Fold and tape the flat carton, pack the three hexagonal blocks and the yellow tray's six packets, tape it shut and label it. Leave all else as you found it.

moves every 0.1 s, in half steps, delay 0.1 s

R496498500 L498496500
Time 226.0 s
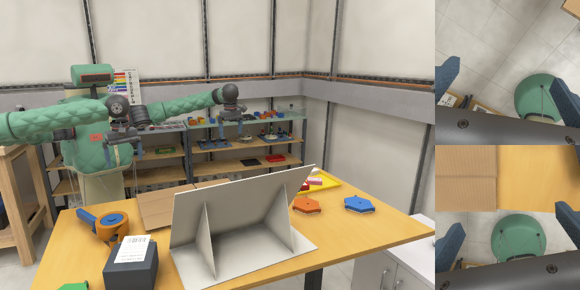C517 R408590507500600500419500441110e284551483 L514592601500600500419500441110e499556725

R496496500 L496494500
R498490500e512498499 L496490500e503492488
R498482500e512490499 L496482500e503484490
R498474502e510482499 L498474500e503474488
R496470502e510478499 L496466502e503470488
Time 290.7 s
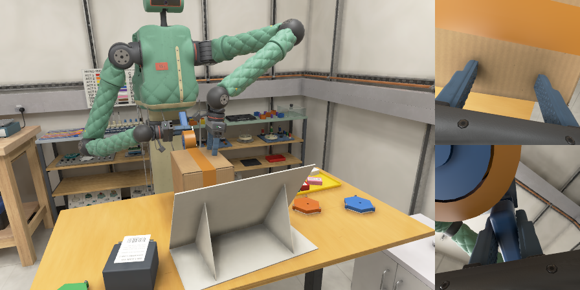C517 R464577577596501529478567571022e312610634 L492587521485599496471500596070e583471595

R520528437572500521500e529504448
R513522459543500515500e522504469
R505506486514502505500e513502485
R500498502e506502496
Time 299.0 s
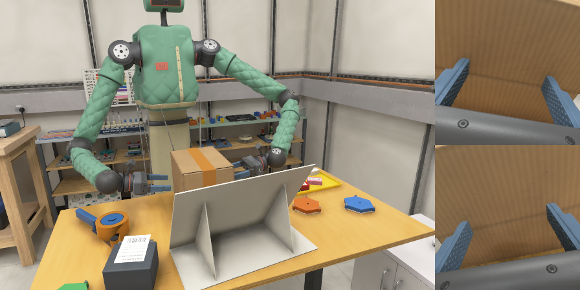C517 R450609499595516528529500404091e323599586 L507609517405516471471500596088e596554646

R538496496500494500500 L477498487500494500500e476536494
R544496499 L469498486e470544494
R535498508500498500500 L471496488e471540492
R519496511 L476494494e475534492
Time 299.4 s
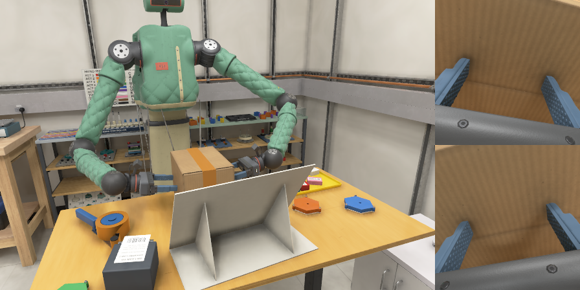C517 R457609499594516531531500405091e328599583 L503609515406516469469500595088e593559646

R508490507 L486488499e482524495
R509472509508500495500 L486472501505498508500e482524499
R511456511516502493500 L488454503509498515500e480530505
R513448513519502491500 L488446505511498517500e477536510
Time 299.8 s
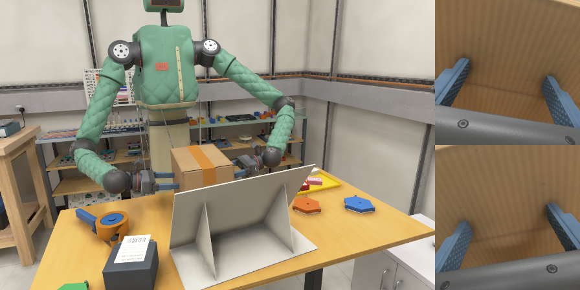C517 R458604499594512532531505405091e329600583 L502604515406512469468495595089e591565649

R513444513519502491500 L488444505509498519500e477536510
R513444513519502491500 L488444505509498519500e475536510
R513446511524502494500 L488446503513498521500e472536506
R511454509540502503500 L486454501533498522500e472534504
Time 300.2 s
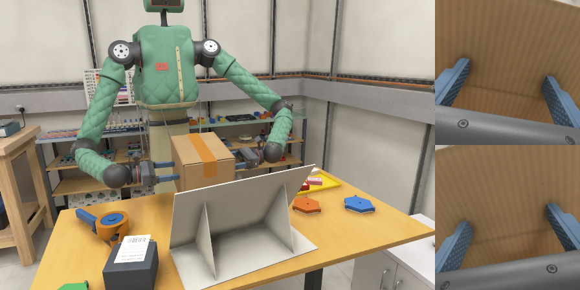C517 R459594500595502532531517406091e329600583 L503593516405502469469483594089e588571654

R508464507557502516500 L486464499556498523500e472534498
R508472507566500522500 L486470499568500524500e481518491
R508472505568500524500 L486472499568500524500e491506489
R508472505570500524500 L486472499568500524500e497498486
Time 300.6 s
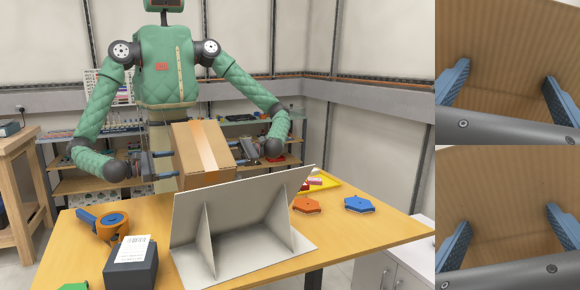C517 R459589501595500532527554420091e326597581 L503588516405500469473446580089e586574656

R508474507570502524500 L486474501570500524500e503492484
R508482507572502525500 L486482501572500525500e497496484
R508492507572500525500 L486494501572500525500e495500482
R508498505574502525500 L486500499574500525500e489508485
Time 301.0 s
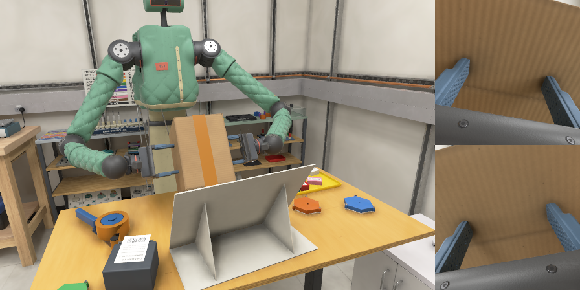C517 R459585501595500532512592463091e319590575 L503585516405500468488408537089e587572656

R508502507572502525500 L486502499574500525500e485514485
R508500505572502525500 L486502501572500525500e485512485
R510500505574500525500 L486502501574500525500e487510485
R510502507576500527500 L486502501576502525500e491504483
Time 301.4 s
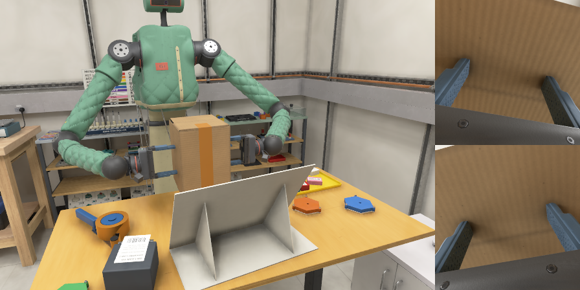C517 R459586501595500532495599515091e315585571 L503586516405500467505401485088e586573656

R508502507574500527500 L486502501574502525500e489508483
R508500507572502525500 L486502501572502525500e491506483
R510502505572502525500 L486504501572502525500e489508483
R510512505572500525500 L486514501572502525500e485510483
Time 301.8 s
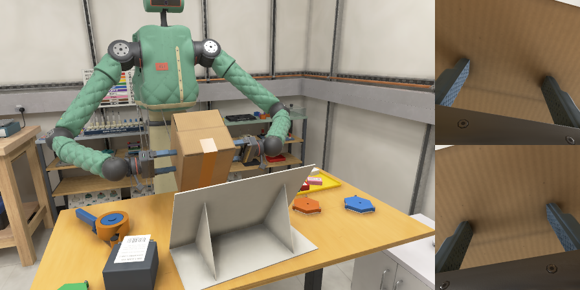C517 R459587501595500532481580557091e312581568 L503587516405500468519420443089e586573656

R510524505570500526500 L486526503570502526500e485508481
R508532507570502526500 L486534503570502524500e481516483
R508532505568502524500e515502489 L486532501568502524500e481516481
R508532505568502524500e522514497 L484532501568502524500e475524482
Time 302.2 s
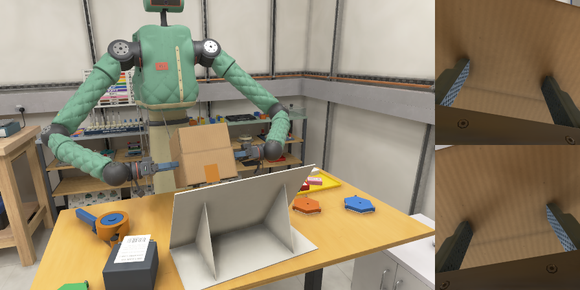C517 R459593501595500532470538587091e310576564 L503593516406501467530462413089e585574656

R510530505566502524500e526518502 L486530501566502524500e479516479
R510520505543502515500e522516503 L486520503543502515500
L488504501516502507500
hold
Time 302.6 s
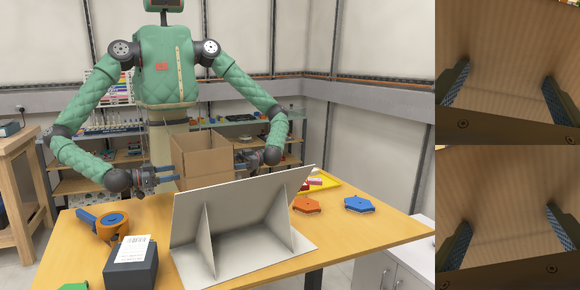C517 R459599501594500533467500594091e312577564 L503598516406501467533500406089e583576656

L486496501
R508500505500504502500 L486500501
R508524505497504508500 L486524501502502494500
R508550505495502516500 L488548501505502486500
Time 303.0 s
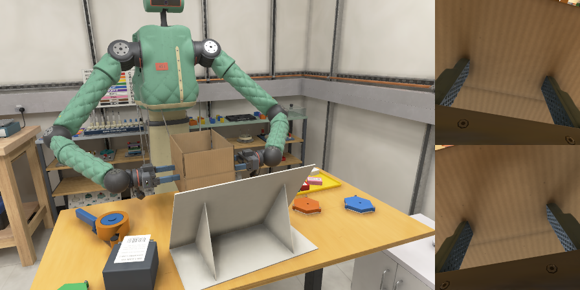C517 R458599501595501533467500595091e312578565 L503599516406501467533500406089e583577656

R508564503493502520500 L488564503507502480500
R508562503493502520500 L488562501507502480500
R508550505495502514500 L488552501
R510536505 L488536501502502494500e486506475
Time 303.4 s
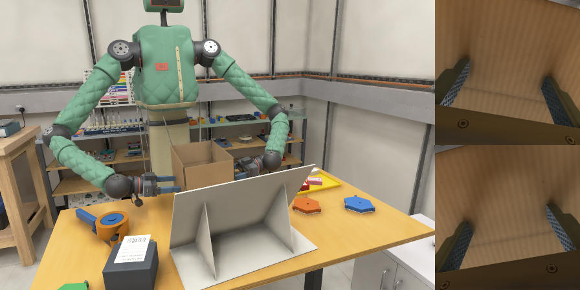C517 R458612500593514533467500594091e312576563 L503612516407515468533500406089e584575654

R508520505 L486520503
R506506504 L490504503
R486494497 L511496511
R465490490e488488497 L533492518
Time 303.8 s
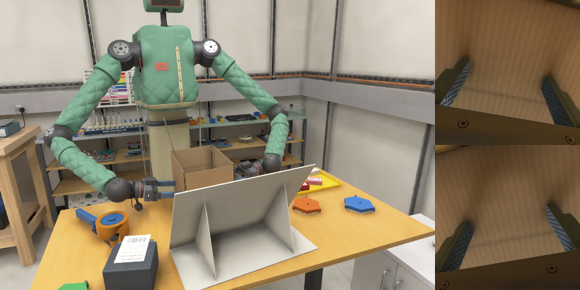C517 R458616500593515533467500594091e313577563 L503615516407516468533500406089e583576654

R465492490 L533494514
hold
L502498502
hold
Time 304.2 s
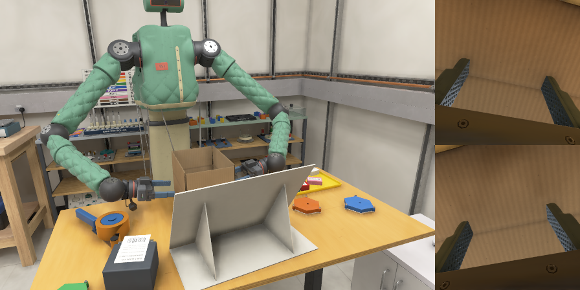C517 R453615499594516532468500595091e310575563 L508615518407516468532500405088e585574656

hold
hold
R498496504
hold
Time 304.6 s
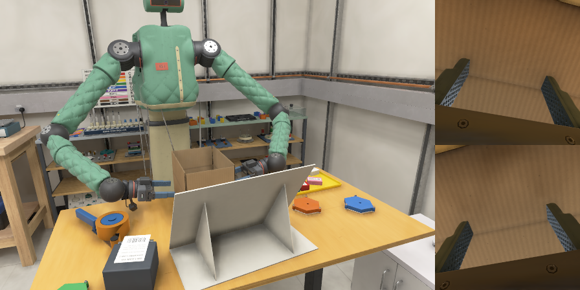C517 R453615499594516532468500595091e310575563 L508615518406516468532500405088e585574656

R500498504
hold
hold
hold
R471468492 L525468512
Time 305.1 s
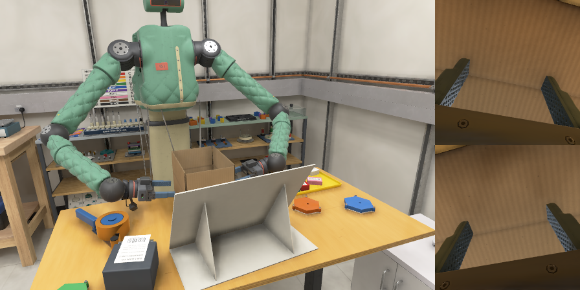C517 R453615499594516532468500595091e310575564 L508615518406516468532500405088e585574656

R447442483494498502500 L551442521498502496500
R439440484475490512500 L558440524488512477500
R451458491453480521500 L544458525477522453500
R457468489442472528500 L539468520470526442500e549420477
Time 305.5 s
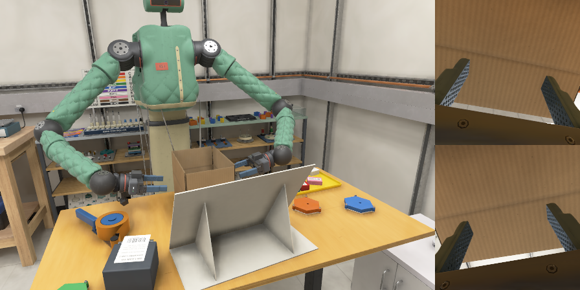C517 R445608497592521533466505594091e303569562 L516607521407521471529495404088e591568659

R457472487438470530500 L541472519470528438500
R457470487438472528500 L541472519470528440500
R455468487438472528500 L543468519470528438500
R455468487438472530500e484430469 L543466519470528438500
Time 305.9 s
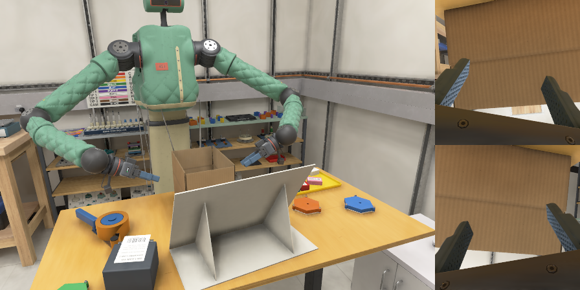C517 R436601494576556532442536573091e295550554 L525601525420556480499464407088e603548658

R453470479438470530503 L549470513472528438507
R443490448448466531500 L567494488488526445500
R432510410458462535504 L588520460503524450512
R427522386462460534500 L599534444511522453500
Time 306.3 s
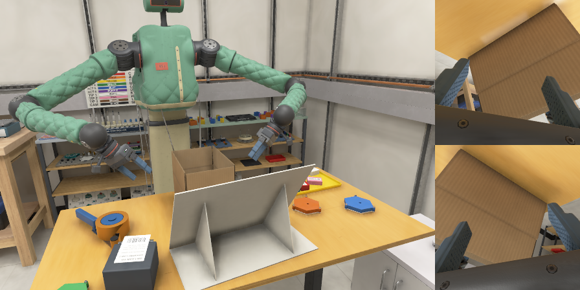C517 R426597489558579520423545545094e292540550 L535597526442580481468457416095e607539656

R424526383458458533503e541474459 L602536439511522451505
R422522383454458529500e532472466 L604532441511522449500
R423516387453460525503 L601528447509522451505
R425514387451460521500 L603526447507522449500e466480406
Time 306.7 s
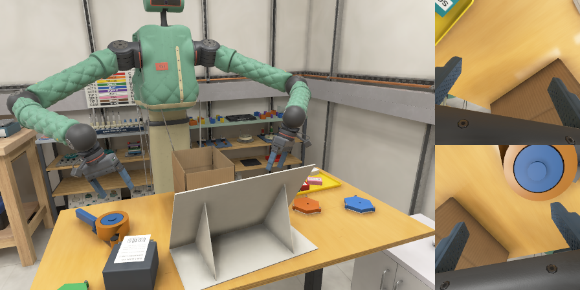C517 R411603464533594508406533508100e297534544 L556605513470595494443477421105e603534639

R426516384449460517504 L595524450505520454500e464482412
R430516380447460513500 L562514466504512470500
R430518378446460509503 L525508486501506486500
R436516384448460505500
